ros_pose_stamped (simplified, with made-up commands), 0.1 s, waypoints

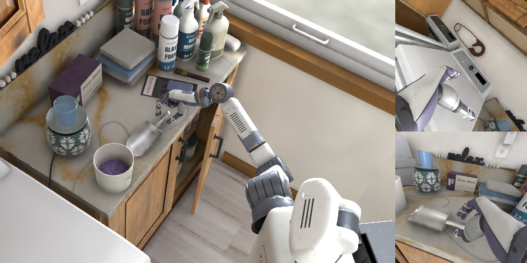R 258 -716 51, 52 23 -82, 71 -65 27, 29, tips 15 24 124, 23 68 125, 7 68 125, -10 40 66, -21 39 59. L 483 -7 353, 35 -91 -19, -93 -37 5, 96, tips 15 12 123, 21 -106 124, 4 -106 125, -13 -107 122, -28 -104 102. Base. Camera 479 359 1387, -19 -59 -79, -98 16 12
right_pose: {position: {x: 0.2580, y: -0.7159, z: 0.0514}, orientation: {x: 0.859, y: 0.417, z: 0.297, w: 0.013}}
right_gripper: {position: 0.0291}
right_thumb: {thumb_x: 0.0150, thumb_y: 0.0238, thumb_z: 0.1243}
right_index: {index_x: 0.0234, index_y: 0.0684, index_z: 0.1254}
right_middle: {middle_x: 0.0067, middle_y: 0.0675, middle_z: 0.1253}
right_ring: {ring_x: -0.0096, ring_y: 0.0401, ring_z: 0.0657}
right_little: {little_x: -0.0211, little_y: 0.0393, little_z: 0.0591}
left_pose: {position: {x: 0.4825, y: -0.0065, z: 0.3535}, orientation: {x: 0.648, y: -0.422, z: 0.515, w: 0.371}}
left_gripper: {position: 0.0960}
left_thumb: {thumb_x: 0.0150, thumb_y: 0.0120, thumb_z: 0.1231}
left_index: {index_x: 0.0211, index_y: -0.1056, index_z: 0.1242}
left_middle: {middle_x: 0.0040, middle_y: -0.1062, middle_z: 0.1253}
left_ring: {ring_x: -0.0126, ring_y: -0.1069, ring_z: 0.1215}
left_little: {little_x: -0.0281, little_y: -0.1044, little_z: 0.1022}
base: {forward: 0.0000, left: 0.0000, turn_left: 0.000}

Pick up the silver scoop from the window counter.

right_pose: {position: {x: 0.2654, y: -0.7132, z: 0.0400}, orientation: {x: 0.862, y: 0.410, z: 0.298, w: 0.013}}
right_gripper: {position: 0.0144}
right_thumb: {thumb_x: 0.0155, thumb_y: 0.0309, thumb_z: 0.1228}
right_index: {index_x: 0.0239, index_y: 0.0653, index_z: 0.1248}
right_middle: {middle_x: 0.0061, middle_y: 0.0649, middle_z: 0.1242}
right_ring: {ring_x: -0.0100, ring_y: 0.0401, ring_z: 0.0638}
right_little: {little_x: -0.0210, little_y: 0.0394, little_z: 0.0581}
left_pose: {position: {x: 0.4825, y: -0.0064, z: 0.3535}, orientation: {x: 0.648, y: -0.422, z: 0.515, w: 0.371}}
base: {forward: 0.0002, left: -0.0006, turn_left: -0.001}
